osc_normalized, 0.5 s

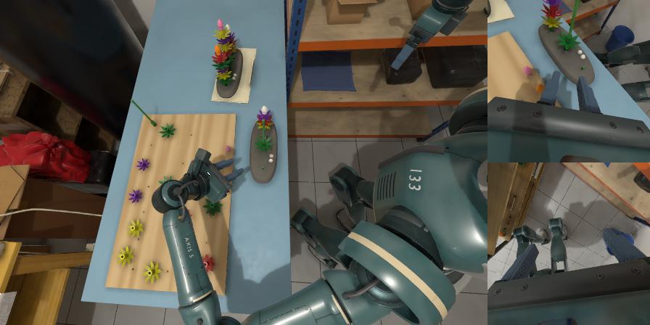R 307 -282 200, 0 0 -100, 0 -100 0, 110. L 427 261 101, -1 -77 -64, -100 2 0, 30. Base. Camera 234 335 681, 30 -17 -94, -68 -73 -9

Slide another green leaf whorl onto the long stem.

[0.000, 0.000, 0.000, 0.000, 0.000, 0.000, -1.00, -0.063, 0.679, -0.124, 0.002, -0.002, -0.202, 0.46, 0.000, 0.000, 0.000]
